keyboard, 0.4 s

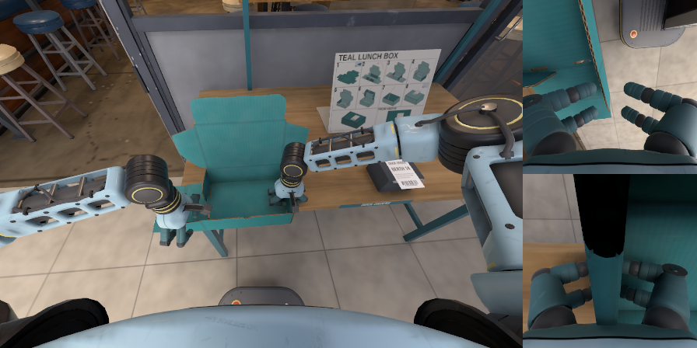R 83 577 299, 0 100 1, -100 0 -10, 3, tips 19 -11 106, 19 8 106, -19 8 106, -19 -11 106. L -198 497 186, 1 100 0, -8 0 -100, 30, tips 19 23 109, 19 -23 109, -19 -23 109, -19 23 109. Base. Head 0 54. Camera 1357, 0 81 58, 100 0 0

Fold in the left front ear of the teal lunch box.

R> x3 L> a5 f45 w13 e1
